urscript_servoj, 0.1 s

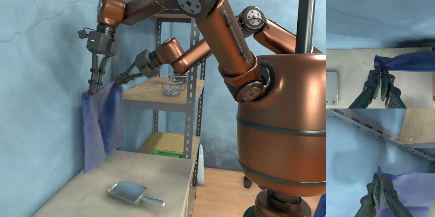R joints 150 -11 -108 72 76 -41 -16, 512 491 1135, 72 46 -52, -6 -71 -71, 4. L joints 40 137 -39 114 117 -78 33, 358 656 1139, 5 21 -98, 47 -86 -17, 4. Torso joints 353. Camera -505 946 1296, 81 -54 -24, -55 -84 4
servoj([2.6128, -0.1950, -1.8811, 1.2643, 1.3212, -0.7137, -0.2806]) # right
rq_move(248) # right
servoj([0.7042, 2.3910, -0.6771, 1.9836, 2.0404, -1.3645, 0.5719]) # left
rq_move(248) # left
set_torso([0.353])

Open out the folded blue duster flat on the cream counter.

rq_move(244) # right
rq_move(244) # left
